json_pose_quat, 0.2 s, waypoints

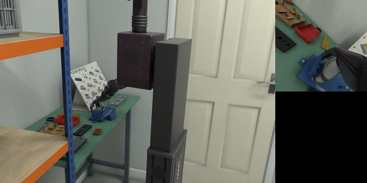R 431 -295 47, -2 3 -100, 99 12 -2, 53, tips 13 7 105, 20 72 105, 5 72 105, -9 35 47, -18 35 42. Base. Camera -370 1015 663, 36 -88 -30, -92 -39 4
{"arm": {"position": [0.431, -0.295, 0.047], "rotation": [0.017, -0.663, -0.748, -0.003], "gripper": 0.053, "thumb": [0.013, 0.007, 0.105], "index": [0.020, 0.072, 0.105], "middle": [0.005, 0.072, 0.105], "ring": [-0.009, 0.035, 0.047], "little": [-0.018, 0.035, 0.042]}, "base": [0.000, 0.000, 0.000]}

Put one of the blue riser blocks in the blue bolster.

{"arm": {"position": [0.431, -0.295, 0.044], "gripper": 0.038, "thumb": [0.015, 0.028, 0.103], "index": [0.020, 0.062, 0.105], "middle": [0.004, 0.061, 0.103], "little": [-0.018, 0.035, 0.043]}}
